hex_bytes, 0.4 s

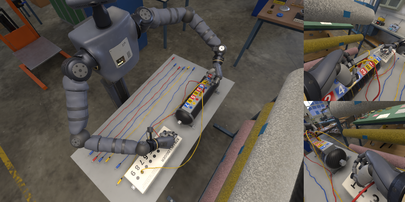R 43 871 314, 23 63 74, 96 0 -29, 0, tips 18 40 106, 20 51 108, 6 43 68, -10 41 61, -21 40 55. L 286 781 594, -68 63 -38, -48 0 88, 1, tips 18 -35 106, 19 -57 107, 6 -45 63, -10 -43 56, -22 -42 51. Base. Camera 978, -6 85 52, 100 8 0

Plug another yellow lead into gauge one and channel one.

7F2805814800800800FFF8008008008008008008008008008008008008008008007F780B80D7FA80B7FEFFF800800800800800800800800800800800800800800800800800800
